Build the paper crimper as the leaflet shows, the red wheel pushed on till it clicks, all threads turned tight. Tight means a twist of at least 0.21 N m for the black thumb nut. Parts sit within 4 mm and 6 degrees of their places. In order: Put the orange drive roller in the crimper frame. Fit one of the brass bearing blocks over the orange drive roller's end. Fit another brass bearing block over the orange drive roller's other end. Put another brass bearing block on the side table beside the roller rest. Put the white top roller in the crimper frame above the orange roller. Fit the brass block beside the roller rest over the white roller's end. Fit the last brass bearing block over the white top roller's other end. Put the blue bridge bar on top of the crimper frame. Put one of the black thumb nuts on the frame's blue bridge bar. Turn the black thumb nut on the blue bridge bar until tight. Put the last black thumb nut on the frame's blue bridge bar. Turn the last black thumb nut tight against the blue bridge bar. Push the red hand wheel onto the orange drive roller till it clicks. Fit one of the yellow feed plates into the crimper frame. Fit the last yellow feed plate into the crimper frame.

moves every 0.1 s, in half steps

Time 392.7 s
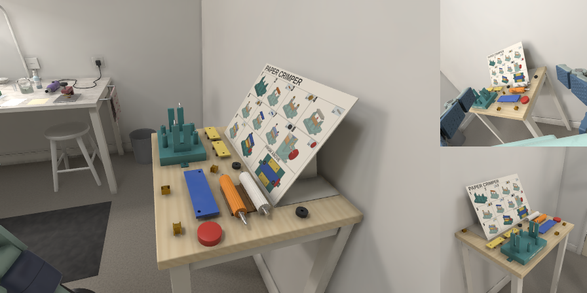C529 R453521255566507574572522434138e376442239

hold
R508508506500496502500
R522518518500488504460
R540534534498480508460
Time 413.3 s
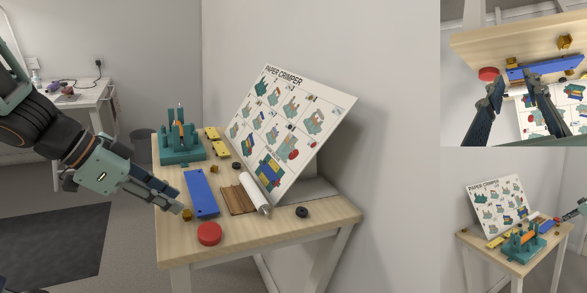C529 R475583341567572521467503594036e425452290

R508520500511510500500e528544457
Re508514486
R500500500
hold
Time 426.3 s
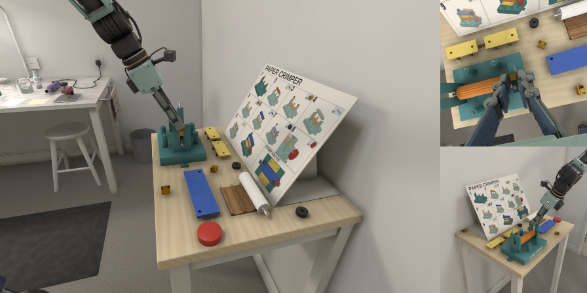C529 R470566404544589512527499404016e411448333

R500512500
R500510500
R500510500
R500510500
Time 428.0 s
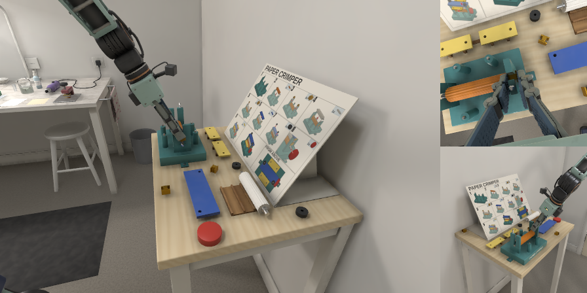C529 R470574404544589512527500404018e412452337

R500500500
hold
R500490500
R500468500
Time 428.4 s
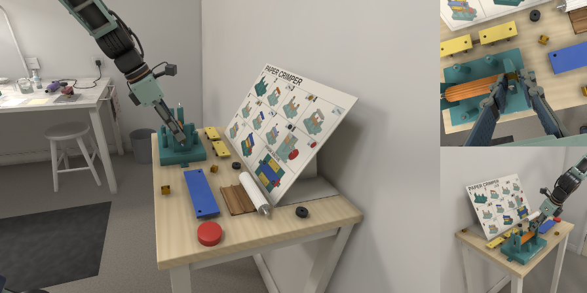C529 R469573404544589512527500404025e412451337

R501448499
R504436499
R507436484
R507442450500500497500
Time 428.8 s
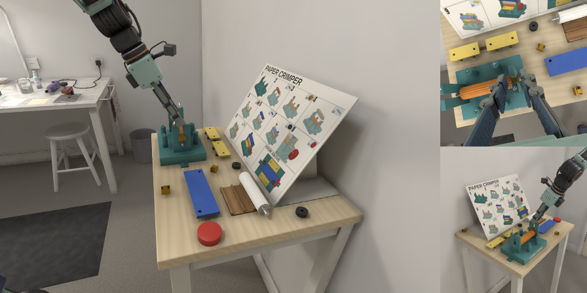C529 R470560402544589512527499404025e409445331

R501464419501500493509
R490498402501502493500e466454455
R481530397501502493500
R477550401
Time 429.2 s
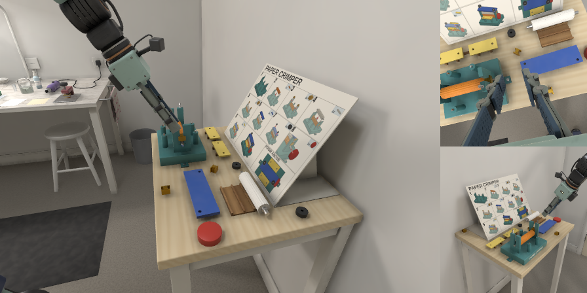C529 R469558382549586513526500403034e402435322

R474560412501500496500
R476566428501502496500e509508506
R477570444500502497500e537524497
R481572459e555536493
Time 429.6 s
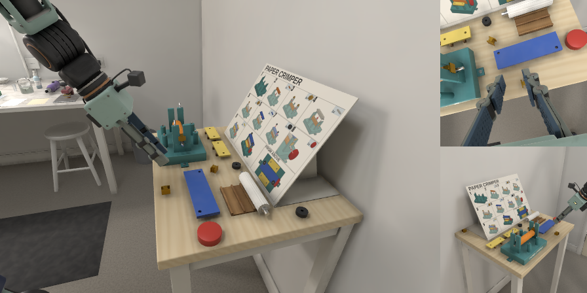C529 R463572366551585513526500403034e404436321

R487564476500500497500e552540495
R491548489e541536501
R494530497
R499512499
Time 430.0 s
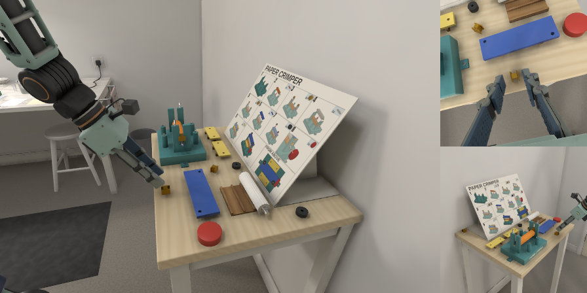C529 R461583362552584513526499403034e413444321

hold
R500500500
hold
R503508500
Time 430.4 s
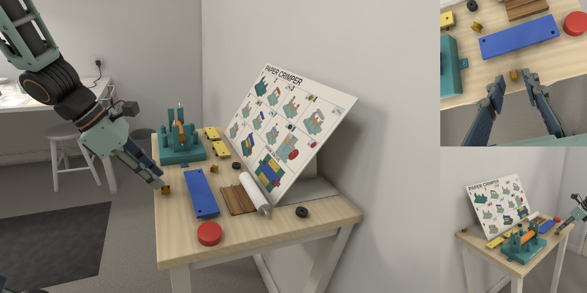C529 R461584362552584513526499403034e413444321

R508526503
R513536504
R508532503
R503520500
